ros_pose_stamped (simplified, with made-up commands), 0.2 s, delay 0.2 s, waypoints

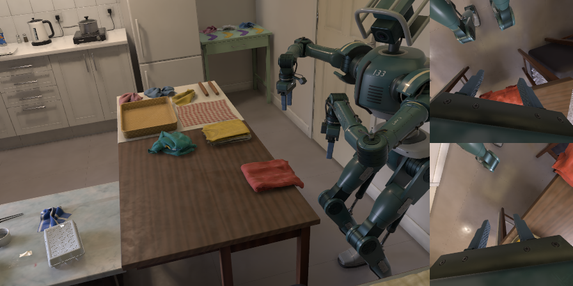R 333 -284 952, 0 1 -100, 70 71 0, 51. L 295 57 883, 8 0 -100, 52 85 4, 73. Base. Camera 972 1217 1656, -16 -86 -48, -97 23 -9
right_pose: {position: {x: 0.3333, y: -0.2836, z: 0.9521}, orientation: {x: -0.380, y: -0.925, z: -0.003, w: 0.004}}
right_gripper: {position: 0.0510}
left_pose: {position: {x: 0.2954, y: 0.0566, z: 0.8833}, orientation: {x: 0.273, y: 0.961, z: 0.011, w: 0.040}}
left_gripper: {position: 0.0727}
base: {forward: 0.0000, left: 0.0000, turn_left: 0.000}

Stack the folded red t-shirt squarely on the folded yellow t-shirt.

right_pose: {position: {x: 0.3333, y: -0.2837, z: 0.9521}, orientation: {x: -0.380, y: -0.925, z: -0.003, w: 0.004}}
left_pose: {position: {x: 0.3017, y: 0.0626, z: 0.8712}, orientation: {x: 0.349, y: 0.930, z: 0.033, w: 0.106}}
base: {forward: 0.0006, left: -0.0001, turn_left: 0.000}
